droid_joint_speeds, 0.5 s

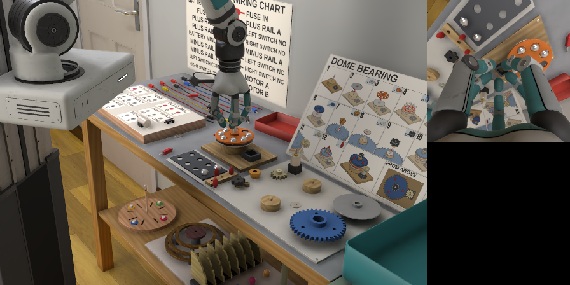R joints -50 37 113 0 29 -2, 369 369 124, 0 0 -100, 62 79 0, 25, tips 0 -21 146, 19 -6 146, 12 16 146, -12 17 147, -19 -6 147. Torso joints 815. Base. Camera 686 -938 682, -24 87 -42, 96 27 0

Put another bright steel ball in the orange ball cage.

[0.14, 0.04, 0.48, 0.02, -0.52, -0.44, 0.84, 0.000, 0.000, 0.000, 0.000, 0.000, 0.000, 0.000, 0.000, 0.000, 0.000, 0.000, 0.000, 0.000, 0.000, 0.000, 0.000, 0.000, 0.000, 0.000]
